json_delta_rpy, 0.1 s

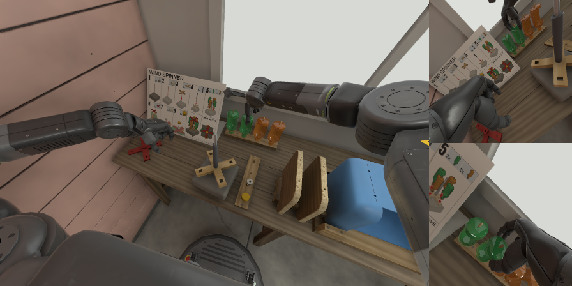R 643 25 901, 1 0 -100, 100 5 1, 55, tips 15 9 125, 24 80 125, 6 79 125, -10 40 66, -21 39 59. L 385 306 922, 0 1 -100, -97 26 0, 35, tips 15 -12 124, 15 -81 125, 6 -44 74, -10 -40 66, -22 -39 59. Base. Head 16 48. Camera 91 24 1368, 60 18 -78, 27 -96 -1

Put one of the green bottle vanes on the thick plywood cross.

{"right": {"position": {"x": -0.4, "y": -0.4, "z": -0.2}, "grip": 0.49}}
